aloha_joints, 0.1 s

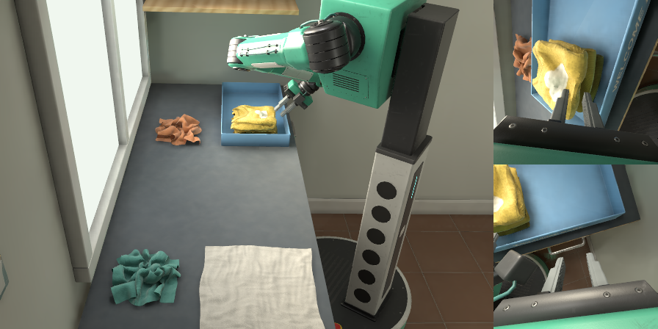R joints -14 37 -7 140 23 -93 1, 394 -305 944, 42 0 -91, 46 -86 21, 36. L joints 69 -18 -119 90 49 -106 63, 396 -122 874, 55 39 -74, -61 -43 -67, 24. Torso joints 757. Base. Camera -443 1420 1782, 45 -70 -55, -83 -56 3
[1.202, -0.305, -2.085, 1.570, 0.857, -1.854, 1.100, 0.21, -0.238, 0.640, -0.114, 2.445, 0.403, -1.624, 0.012, 0.33, 0.757, 0.000, 0.000, 0.000]

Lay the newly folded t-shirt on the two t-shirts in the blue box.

[1.238, -0.261, -2.033, 1.631, 0.902, -1.808, 1.091, 0.21, -0.235, 0.641, -0.113, 2.448, 0.405, -1.629, 0.013, 0.33, 0.755, 0.000, 0.000, 0.000]
